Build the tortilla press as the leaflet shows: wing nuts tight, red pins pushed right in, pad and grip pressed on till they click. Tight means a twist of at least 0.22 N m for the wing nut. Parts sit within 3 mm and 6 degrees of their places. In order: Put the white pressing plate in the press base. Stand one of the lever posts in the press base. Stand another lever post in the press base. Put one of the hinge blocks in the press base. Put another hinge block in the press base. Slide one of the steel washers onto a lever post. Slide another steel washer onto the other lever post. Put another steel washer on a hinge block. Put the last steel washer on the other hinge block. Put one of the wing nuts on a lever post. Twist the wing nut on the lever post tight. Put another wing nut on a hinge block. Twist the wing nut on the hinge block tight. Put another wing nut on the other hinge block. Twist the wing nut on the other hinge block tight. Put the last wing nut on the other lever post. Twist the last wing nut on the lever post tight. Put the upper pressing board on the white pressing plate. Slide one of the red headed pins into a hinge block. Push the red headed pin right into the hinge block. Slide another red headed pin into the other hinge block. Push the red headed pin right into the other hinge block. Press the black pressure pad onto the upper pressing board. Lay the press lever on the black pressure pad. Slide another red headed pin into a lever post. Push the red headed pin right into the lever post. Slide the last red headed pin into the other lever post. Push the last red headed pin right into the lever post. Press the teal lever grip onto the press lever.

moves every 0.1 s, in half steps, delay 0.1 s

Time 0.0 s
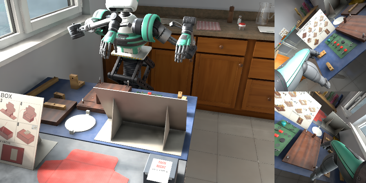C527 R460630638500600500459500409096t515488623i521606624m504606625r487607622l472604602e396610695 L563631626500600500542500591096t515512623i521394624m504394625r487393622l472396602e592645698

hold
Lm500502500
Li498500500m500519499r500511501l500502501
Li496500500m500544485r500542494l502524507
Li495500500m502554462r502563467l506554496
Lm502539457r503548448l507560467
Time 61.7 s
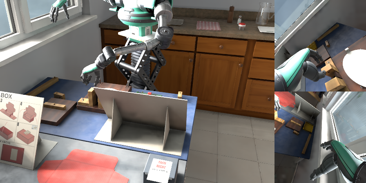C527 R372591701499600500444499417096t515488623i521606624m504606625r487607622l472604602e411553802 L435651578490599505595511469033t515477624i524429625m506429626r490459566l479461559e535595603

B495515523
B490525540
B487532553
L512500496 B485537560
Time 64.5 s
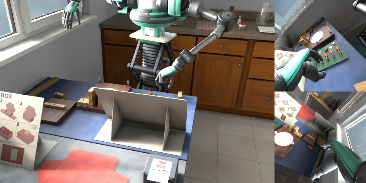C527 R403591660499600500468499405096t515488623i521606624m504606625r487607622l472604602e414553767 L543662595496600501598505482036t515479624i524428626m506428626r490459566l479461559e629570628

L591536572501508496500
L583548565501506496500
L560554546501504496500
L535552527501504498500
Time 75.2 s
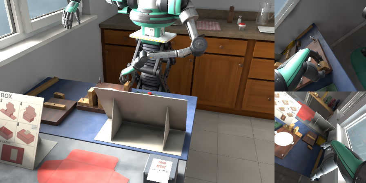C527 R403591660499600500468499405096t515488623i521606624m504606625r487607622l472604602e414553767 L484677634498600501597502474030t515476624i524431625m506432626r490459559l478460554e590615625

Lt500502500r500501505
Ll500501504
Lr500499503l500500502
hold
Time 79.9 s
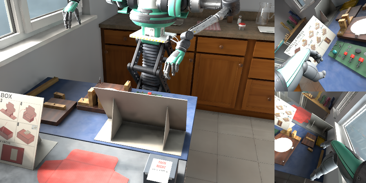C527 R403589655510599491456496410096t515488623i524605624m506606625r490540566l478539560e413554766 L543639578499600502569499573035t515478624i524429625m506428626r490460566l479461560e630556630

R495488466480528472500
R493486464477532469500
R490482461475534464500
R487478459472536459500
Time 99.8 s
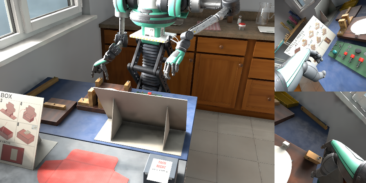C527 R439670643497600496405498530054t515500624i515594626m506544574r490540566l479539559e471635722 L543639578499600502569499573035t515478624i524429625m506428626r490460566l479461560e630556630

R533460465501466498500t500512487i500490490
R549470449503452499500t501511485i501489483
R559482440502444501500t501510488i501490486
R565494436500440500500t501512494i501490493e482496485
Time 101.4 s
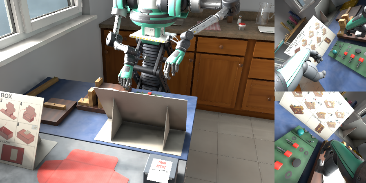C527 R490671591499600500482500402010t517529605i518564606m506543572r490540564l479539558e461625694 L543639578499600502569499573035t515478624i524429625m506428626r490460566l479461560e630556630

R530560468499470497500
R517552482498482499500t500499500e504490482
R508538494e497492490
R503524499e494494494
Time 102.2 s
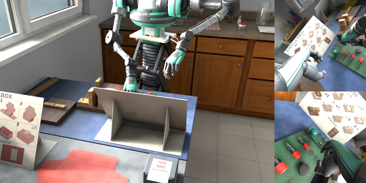C527 R495684587500600500498500400015t517526606i517568608m506544575r490540566l479539560e461622689 L543639578499600502569499573035t515478624i524429625m506428626r490460566l479461560e630556630

R500500500
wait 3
R498502499
R497506501
R497510501499498502500
R497512501
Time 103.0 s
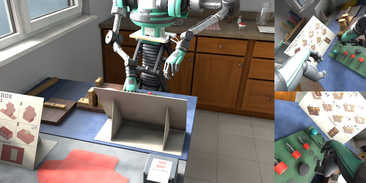C527 R494685587500600499498500400015t517526606i517568608m506544575r490540566l479539560e461622689 L543639578499600502569499573035t515478624i524429625m506428626r490460566l479461560e630556630

R498510499500500500500
R500510500
R500512500
R500512500e496496494
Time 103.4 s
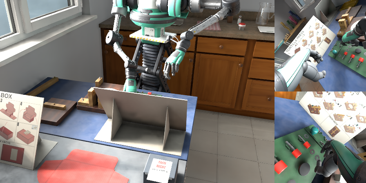C527 R494687587500600499498499400015t517526606i517568608m506544575r490540566l479539560e462622688 L543639578499600502569499573035t515478624i524429625m506428626r490460566l479461560e630556630

R500510500e494494494
R500510500e496494494
R500510500e498494495
R500510500e498496495
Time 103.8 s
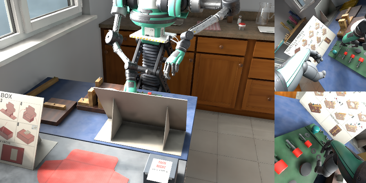C527 R494690587500600499498499400015t517526606i517568608m506544575r490540566l479539560e461621687 L543639578499600502569499573035t515478624i524429625m506428626r490460566l479461560e630556630

R500510500e498496495
R500510500e498496495
R500498500
R499498502i499501501
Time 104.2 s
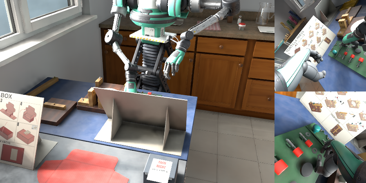C527 R494691586500600499498499400015t517526606i518567607m506544575r490540566l479539560e460620686 L543639578499600502569500573035t515478624i524429625m506428626r490460566l479461560e630556630

hold
hold
hold
hold
hold
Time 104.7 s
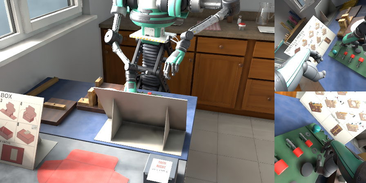C527 R494691587500600499498499400015t517526606i517568608m506544575r490540566l479539560e460620686 L543639578499600502569499573035t515478624i524429625m506428626r490460566l479461560e630556630

hold
R499502502t500503500i500497500
Rt500505500i500495500
hold
Ri500495500
Ri500495500
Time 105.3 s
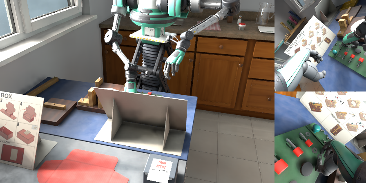C527 R494691587500600499498499400008t517530606i518563607m506544575r490540566l479539560e460620686 L543639578499600502569499573035t515478624i524429625m506428626r490460566l479461560e630556630

Rt500498500i500500501
Rt500500499i500499499m500500499r500500499l500500499
Rt500502498i500498498m500500497r500500497l501500497
Rt501504499i501496499
Rm500500497r500500497l501500497
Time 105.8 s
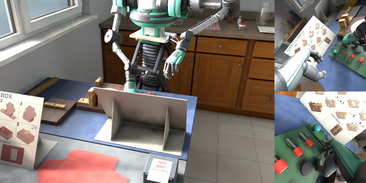C527 R494691587500600499498499400008t517530606i518562607m506544572r490540564l479539558e460620686 L543639578499600502569499573035t515478624i524429625m506428626r490460566l479461560e630556630

Rm500500497r500500497
Rm500500497r500500497l500500498
Rm500500497r500500497l500500498
R500498500
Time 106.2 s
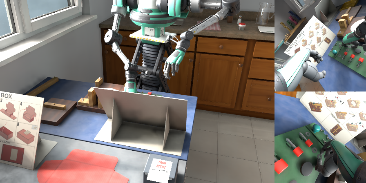C527 R494691587500600499498499400008t517530607i518562608m506544569r491540561l479539555e460620686 L543639578499600502569499573035t515478624i524429625m506428626r490460566l479461560e630556630

R500496500m500500497r499501498l500501498
R501488498
R501474498
R498458499t500503498m500501499r500501499l500501499
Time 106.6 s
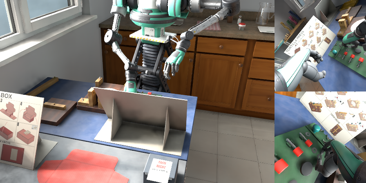C527 R494689587500600499498499400008t518530607i518562608m506544566r490541558l478540553e459620687 L543639578499600502569499573035t515478624i524429625m506428626r490460566l479461560e630556630

R490432499
R477408498498502499500
R453404496496506501500
R428414494493508502500
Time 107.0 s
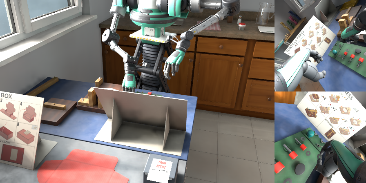C527 R491674586500600498497498400008t518531607i518562608m506545565r490541558l478541552e451619689 L543639578499600502569499573035t515478624i524429625m506428626r490460566l479461560e630556630

R408432489491508501500e442482514
R398446490491510501500e443480518
R391458490489510501500
R389466489489512501500
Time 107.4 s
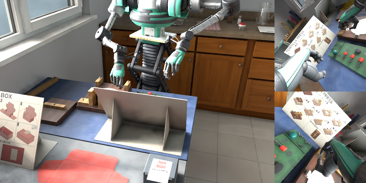C527 R471660584498600491490491401008t518531607i518562608m506545565r490541557l478541552e440616693 L543639578499600502569499573035t515478624i524429625m506428626r490460566l479461560e630556630

R389472489489512501500
R389474489489512502500
R387482490489512502500
R388492489489512502500
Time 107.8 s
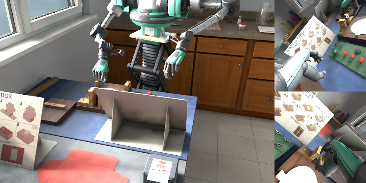C527 R447654581497599483482483403008t518531607i518562608m506545565r490541557l478541552e432613697 L543639578499600502569499573035t515478624i524429625m506428626r490460566l479461560e630556630

R393512491489510502500i501495497r500501500
R406534491490510503500 L500500500
R434562494493508502500
R463578496495504502500e513508492
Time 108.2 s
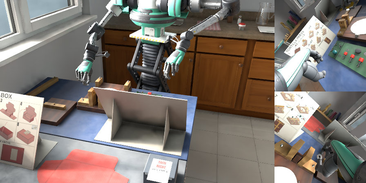C527 R425658579494597477474476406008t518531607i518562608m506545565r490542557l478541552e431612698 L543639578499600502569499573035t515478624i524429625m506428626r490460566l479461560e630556630

R485574499
R497556501
R502536501
R500518500
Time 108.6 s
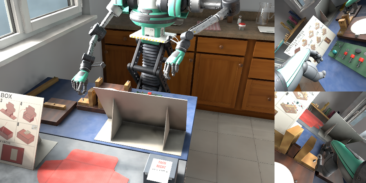C527 R422672578493597475474474407008t518531607i518562608m506545565r490542558l478541552e434613696 L543639578499600502569499573035t515478624i524429625m506428626r490460566l479461560e630556630

R502506501
hold
hold
hold
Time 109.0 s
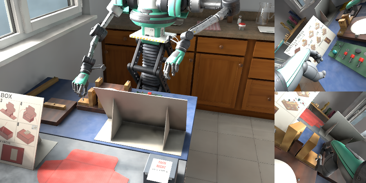C527 R422674578493597475474474407008t518531607i518562608m506545565r490542558l478541552e434614696 L543639578499600502569499573035t515478624i524429625m506428626r490460566l479461560e630556630

hold
R500502500
R501506503498500499500
R502508505
R502508505
R501508503
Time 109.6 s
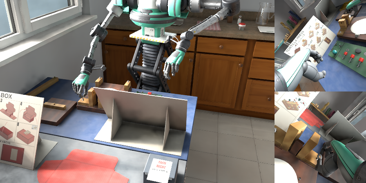C527 R422675579493596474474473407008t518531607i518562608m506545565r490542558l478541552e435614696 L543639578499600502569499573035t515478624i524429625m506428626r490460566l479461560e630556630

R500508500
hold
R499502497
R498502495
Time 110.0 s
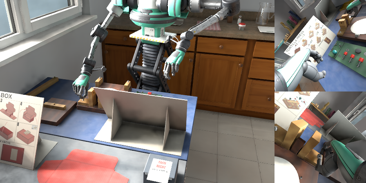C527 R422677579493596474474473407008t518531607i518562608m506545565r490542558l478541552e435614696 L543639578499600502569499573035t515478624i524429625m506428626r490460566l479461560e630556630

R499500496503500499500
R499500497
R499500497505500498500
R500502500510500497500
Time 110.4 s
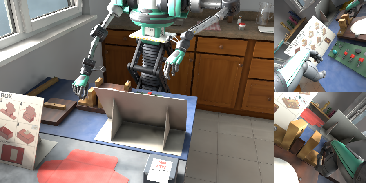C527 R422677578494597476474475407008t518531607i518562608m506545565r490542558l478541552e435613694 L543639578499600502569499573035t515478624i524429625m506428626r490460566l479461560e630556630

R502504501514500496500
R500506500517500495500
R500508500518500496500
R498508499518500496500t500501499i500495498
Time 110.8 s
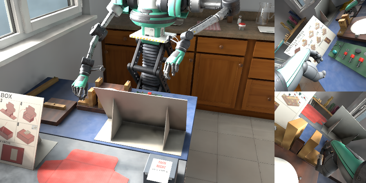C527 R422678578497599486473486405007t518531606i519562608m506545565r490542558l478541552e435610689 L543639578499600502569499573035t515478624i524429625m506428626r490460566l479461560e630556630

R501506498519500494500
R501504498517500495500
R500502500510500497500
hold
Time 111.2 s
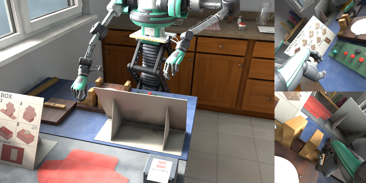C527 R422680578500600499473499404007t518531606i518562608m506545565r490542558l478541552e438606683 L543639578499600502569499573035t515478624i524429625m506428626r490460566l479461560e630556630

hold
Ri501497499
Rt500501500i500499500
Rt500499500i500501500
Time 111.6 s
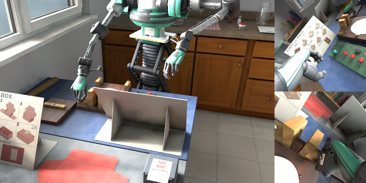C527 R422680578500600499473499404007t518531606i518562608m506545565r490542558l478541552e438606683 L543639578499600502569499573035t515478624i524429625m506428626r490460566l479461560e630556630

Rt500498500i500502500
Rt500497500i500502500
Rt499495500i499505500m500499503r500500502l500500502
Rm500499505r500498503l500500503
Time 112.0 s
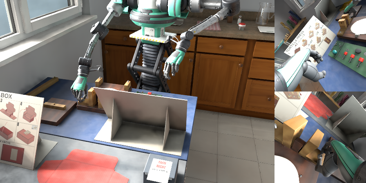C527 R422680579500600499473499404011t518529606i518564608m506545565r490542558l478541552e438606683 L543639578499600502569499573035t515478624i524429625m506428626r490460566l479461560e630556630

Rt500498500m500499505r500498503
R500494500m500500503r500499503
R500472500l500499501
R502446501m500500502r500500502l500500502
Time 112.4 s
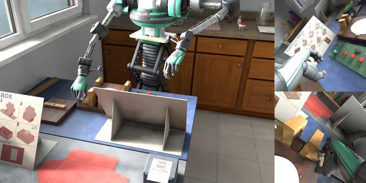C527 R422679579500600499473499404015t517526606i517568608m506543570r490540562l478541555e437606684 L543639578499600502569499573035t515478624i524429625m506428626r490460566l479461560e630556630

R506418500500498500500m500500503r500500502l500500502e463486521
R518404502500494500500r500500502e461482520
R545414505500486500500m500500502r500500502l500500501
R575434505502480501500r500500502
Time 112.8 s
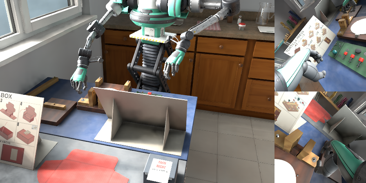C527 R425661579500600498476498403015t517526606i517568608m506543573r490540564l478541557e429604689 L543639578499600502569499573035t515478624i524429625m506428626r490460566l479461560e630556630

R600462505503474499500l501498502
R613484505501468498500l501498502
R618504507500466500500l501499501
R620514508500466500500l500500501
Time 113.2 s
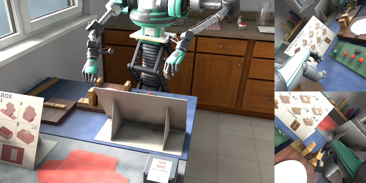C527 R446654580500600499496499400015t517526606i517568608m506543574r490540566l479539559e431606689 L543639578499600502569499573035t515478624i524429625m506428626r490460566l479461560e630556630

R620520508503466499500
R616520506501466498500
R616524506500468500500e533508480
R616528506500468500500
